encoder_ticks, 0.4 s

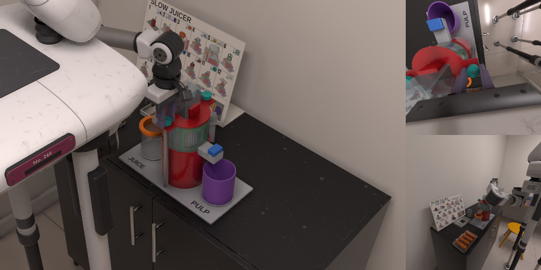R joints -75 99 62 145 62 98 13, 486 -2 264, 0 1 -100, -100 -3 0, 27. Torso joints 670. Base. Camera -380 -844 1267, 58 48 -66, 67 -74 5
1199,3175,2757,3703,2753,3161,2200,27,670,0,0,2048

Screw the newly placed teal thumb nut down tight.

1202,3165,2753,3706,2758,3167,2820,22,671,0,0,2048
